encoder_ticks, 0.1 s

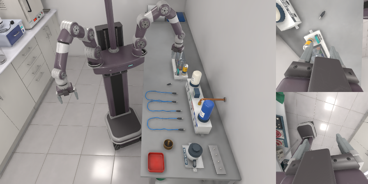R joints 44 12 29 101 0 38 -44, 318 -437 280, 0 0 -100, 0 -100 0, 94. L joints 78 11 35 104 0 30 -136, 128 515 243, 0 0 -100, -85 -53 1, 58. Torso joints 881. Base. Camera 1282 -315 1197, -66 26 -71, 38 93 -1
2548,2190,2374,3199,2048,2478,1548,94,2939,2178,2443,3235,2046,2388,501,58,881,0,0,2048

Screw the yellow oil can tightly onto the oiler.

done
